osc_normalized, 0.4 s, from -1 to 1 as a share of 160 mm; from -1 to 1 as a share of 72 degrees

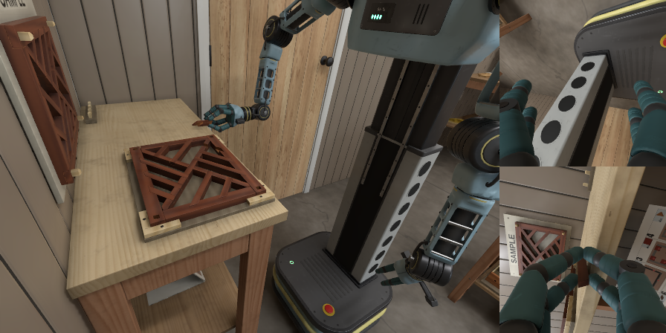R 415 -421 883, 100 0 -1, 0 -19 -98, 0, tips 19 -6 131, 19 7 131, -19 14 131, -19 -12 131. L 26 232 562, -51 -32 -80, 84 -37 -39, 112, tips 19 66 131, 19 -66 131, -19 -66 131, -19 66 131. Base. Camera 720 405 1220, -44 -73 -52, -88 48 6

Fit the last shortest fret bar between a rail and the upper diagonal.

[0.005, 0.043, 0.076, -0.411, 0.000, 0.004, 1.00, 0.000, 0.000, 0.000, 0.000, 0.008, 0.004, 0.000, 0.012, 0.005, 0.000, -0.008, 0.006, 0.000, 0.000, 0.000, 0.000, 0.000, 0.000, -1.00, 0.000, 0.000, 0.000, 0.000, 0.000, 0.000, 0.000, 0.000, 0.000, 0.000, 0.000, 0.000, 0.000, 0.000, 0.000]
